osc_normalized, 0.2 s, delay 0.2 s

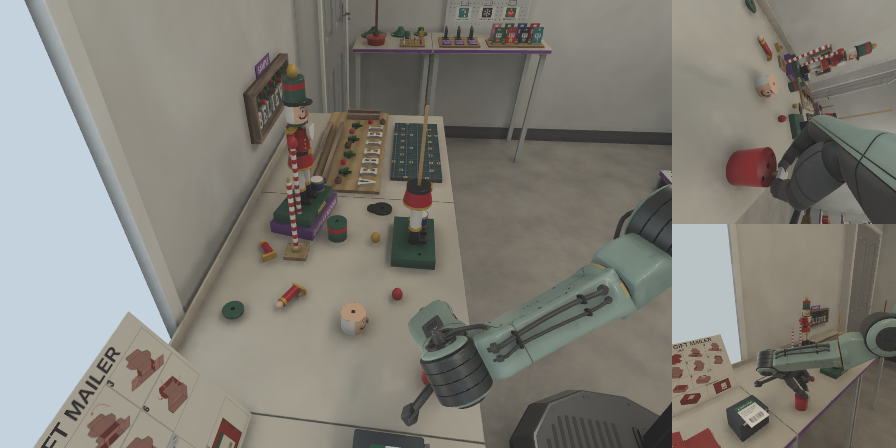R 565 149 80, -44 -36 -82, 56 -83 6, 6, tips 20 38 148, 21 74 151, 8 53 81, -14 50 73. Base. Camera 654 651 739, 18 -77 -61, -98 -20 -3

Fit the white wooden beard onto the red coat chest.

[0.002, 0.002, -0.018, 0.000, 0.000, 0.000, 1.00, 0.000, 0.000, 0.000, 0.000, 0.000, 0.000, 0.000, 0.000, 0.000, 0.000, 0.000, 0.000, 0.000, 0.000, 0.000]
